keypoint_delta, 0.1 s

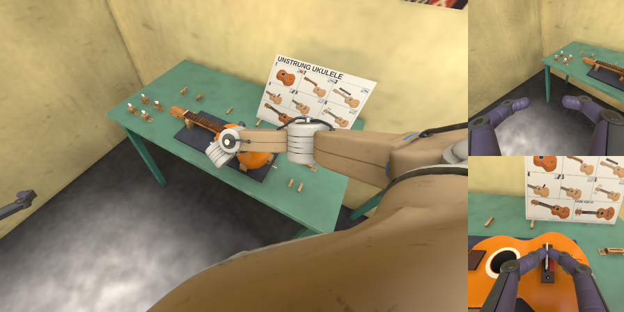R 70 589 512, 47 52 71, 84 -3 -54, 0, tips 0 -6 146, 0 9 146. L -499 398 178, -20 47 86, 97 0 22, 47, tips 0 32 130, 0 -31 131. Base. Head -28 54. Camera 686, 0 81 58, 100 0 0

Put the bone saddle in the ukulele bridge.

R498504500499499500500499501t500506497i500491496 L500500500505500501496500499t500501501i500500500 B500500500
